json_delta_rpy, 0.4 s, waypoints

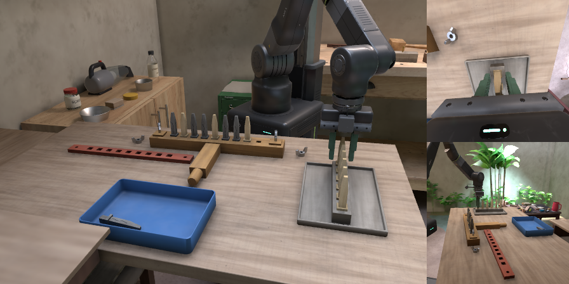R 364 396 59, 0 0 -100, -41 91 0, 34. Base. Camera 1161 692 469, -68 -61 -41, -65 76 -4

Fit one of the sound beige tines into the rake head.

{"arm": {"position": {"x": 0.6, "y": 0.3, "z": 0.0}, "rotation": {"roll": -0.2, "pitch": 0.1, "yaw": 0.0}, "grip": 0.00}, "base": {"forward": -0.3, "left": 0.2, "turn_left": 0.0}}
